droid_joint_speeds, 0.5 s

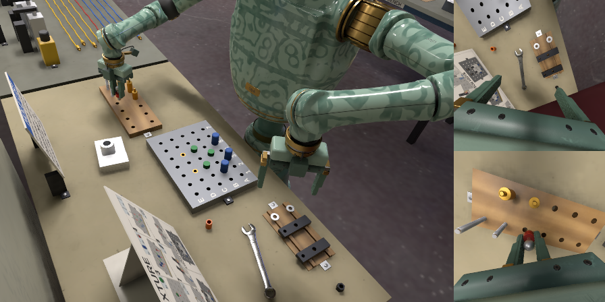R joints 16 51 -22 97 86 -109 35, 390 -407 932, 1 -1 -100, -33 94 -1, 21. L joints 115 66 -124 116 -114 89 -118, 386 332 1106, -1 1 -100, -65 76 1, 110. Torso joints 471. Base. Camera 871 563 1681, -54 -47 -69, -72 68 10

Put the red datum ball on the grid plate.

[-0.02, -0.05, -0.34, 0.76, 0.09, -0.36, 1.21, 0.91, 0.00, 0.00, 0.00, 0.00, 0.00, 0.00, 0.00, 0.00, 0.002, 0.000, 0.000, 0.000]
